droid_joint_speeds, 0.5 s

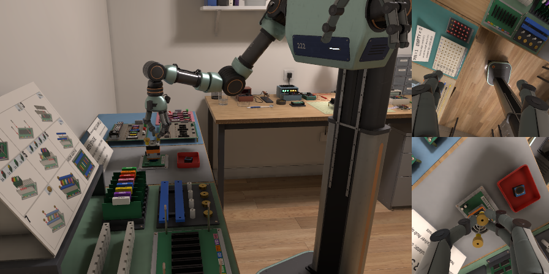R joints 23 23 83 22 -105 -127, 525 -388 115, 0 0 -100, -56 83 0, 12, tips 0 -14 145, 12 15 146, -12 15 146. L joints -2 146 113 -36 69 -77, 411 362 495, 0 0 -100, 0 -100 0, 126, tips 0 75 145, 12 -74 147, -12 -74 147. Torso joints 806. Base. Camera 948 782 526, -45 -83 -33, -88 48 0

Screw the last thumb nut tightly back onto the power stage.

[-0.02, 0.00, 0.02, 0.00, 0.00, 1.48, 1.00, 0.000, 0.000, 0.000, 0.000, 0.000, 0.000, 0.000, 0.000, 0.000, 0.00, 0.00, 0.00, 0.00, 0.00, 0.00, 0.00, 0.000, 0.000, 0.000, 0.000, 0.000, 0.000, 0.000, 0.000, 0.000, 0.000, 0.000, 0.000, 0.000]
